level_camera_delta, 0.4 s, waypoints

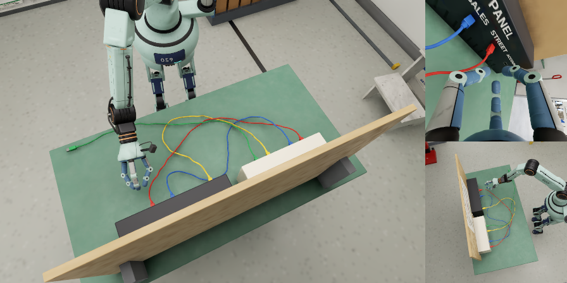R -217 904 247, 22 47 -86, -78 -44 -44, 25, tips 0 -20 147, 18 10 147, -18 10 147. Base. Camera 1018, 4 91 42, 100 -4 0

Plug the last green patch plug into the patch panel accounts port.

R426508563501550501501t500500500i500500500m500500500
